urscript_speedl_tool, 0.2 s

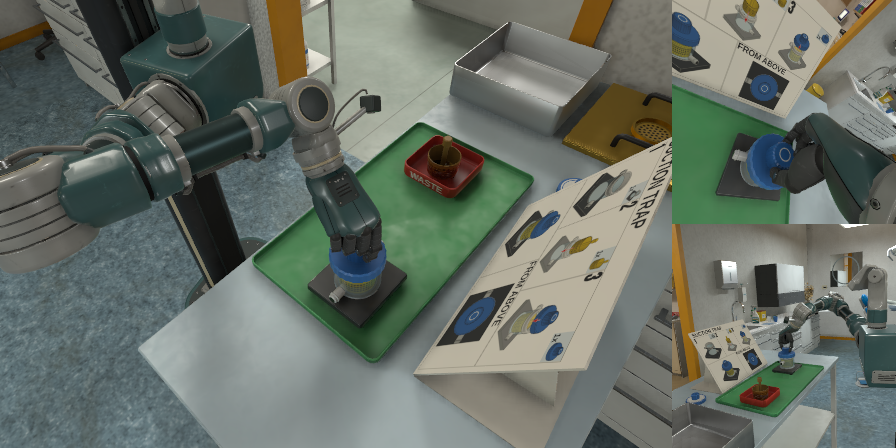R 13 541 403, 1 100 1, 55 1 -83, 21, tips 15 22 124, 15 72 125, 6 44 68, -10 40 61, -21 40 55. Camera 662, -3 77 63, 100 4 0

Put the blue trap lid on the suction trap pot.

speedl(in_tool([0.000, 0.001, 0.002, -0.01, 0.00, 2.09]), a=5)
rq_move(239)
set_thumb([0.001, -0.005, 0.003])
set_index([0.000, 0.007, 0.002])
set_middle([0.000, 0.000, -0.005])
set_ring([0.000, 0.000, -0.006])
set_little([-0.001, 0.001, -0.006])
